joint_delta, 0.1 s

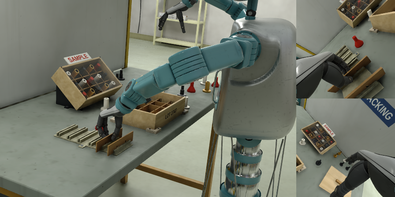R joints 134 77 -100 119 85 -82 42, 452 -350 348, 0 0 -100, 100 0 0, 96, tips 15 -12 123, 21 106 124, 4 106 125. L joints 99 73 -124 113 40 -33 60, 471 342 38, 0 -1 -100, -98 18 0, 15, tips 15 -32 125, 24 -61 125, 7 -62 125. Torso joints 310. Base. Camera -40 1622 628, 27 -91 -30, -95 -31 8

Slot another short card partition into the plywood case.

Rt500500500 L498499501500498500502498t500497500i500502500m500503500
